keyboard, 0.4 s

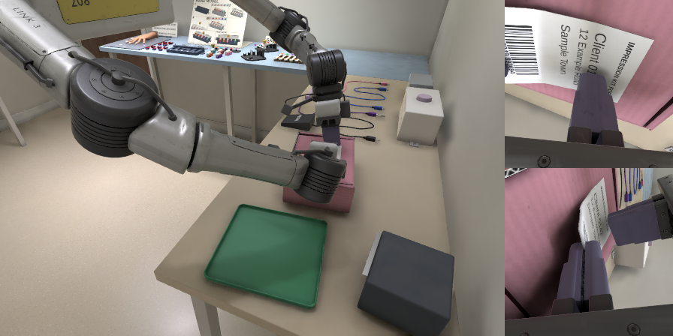R 151 369 545, 26 40 88, 11 -92 39, 0. L 190 365 622, 16 94 -30, 30 24 92, 0. Base. Camera 464, -1 58 81, 100 2 0

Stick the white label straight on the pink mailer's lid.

R> z14 L> f9 s1
